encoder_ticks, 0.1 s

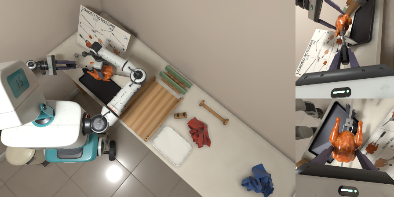R joints 98 42 -97 99 -85 90 -21, 470 -205 120, -2 -4 -100, 98 -21 -1, 98. L joints 49 43 -66 89 -51 36 -129, 528 16 87, 23 -92 -31, -63 10 -77, 27. Torso joints 396. Base. Camera -128 -398 1286, 32 -9 -94, -2 -100 9
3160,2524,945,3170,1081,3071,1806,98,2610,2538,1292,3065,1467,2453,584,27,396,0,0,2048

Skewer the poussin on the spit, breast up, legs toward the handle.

3159,2524,945,3168,1081,3071,1805,112,2605,2537,1291,3065,1466,2443,586,0,396,0,0,2048
